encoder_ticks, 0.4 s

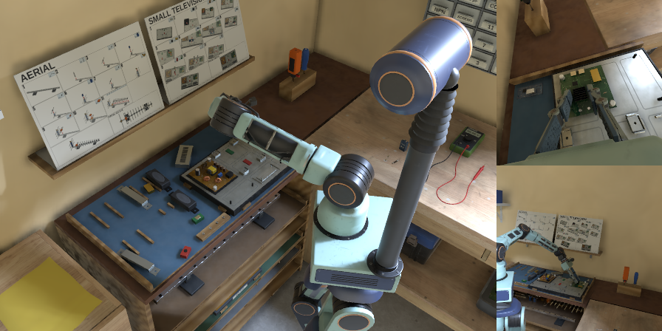R joints 20 78 -51 74 18 35 75, 336 -586 75, -34 -53 -78, -83 55 -1, 37. Torso joints 440. Base. Camera 173 936 1299, 9 -73 -68, -99 -14 1
2270,2933,1473,2894,2250,2448,2905,37,440,0,0,2048

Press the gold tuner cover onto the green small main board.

2234,2862,1513,2935,2230,2449,2824,29,440,0,0,2048
